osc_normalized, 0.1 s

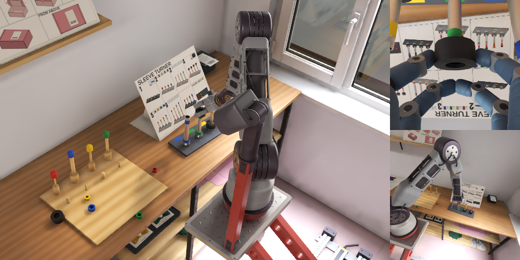R 720 -326 180, 70 -7 -71, 9 100 -1, 40, tips 18 -27 146, 18 29 146, -18 5 140, -18 -5 140. Base. Camera -217 962 1425, 45 -61 -65, -77 -64 6

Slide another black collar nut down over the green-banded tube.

[-0.003, 0.000, -0.024, 0.000, 0.000, 0.000, 0.61, 0.000, 0.000, 0.000, 0.000, 0.000, 0.000, 0.000, 0.000, 0.000, 0.000, 0.000, 0.000, 0.000, 0.000, 0.000]
